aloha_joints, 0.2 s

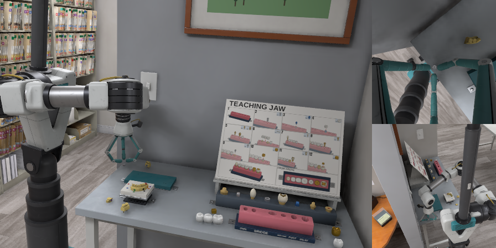R joints 103 -4 -102 110 -89 72 -6, 262 179 0, -1 7 -100, 51 -86 -6, 19, tips 0 -16 167, 13 8 167, -14 8 168. Torso joints 272. Camera 881 -980 579, -28 92 -28, 95 31 6
[1.795, -0.077, -1.783, 1.926, -1.558, 1.263, -0.110, 0.11, 0.000, -0.016, 0.167, 0.013, 0.008, 0.167, -0.014, 0.008, 0.168, 0.272]

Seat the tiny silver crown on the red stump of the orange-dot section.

[1.787, -0.076, -1.793, 1.926, -1.570, 1.256, -0.075, 0.11, 0.000, -0.016, 0.167, 0.013, 0.008, 0.167, -0.014, 0.008, 0.167, 0.272]
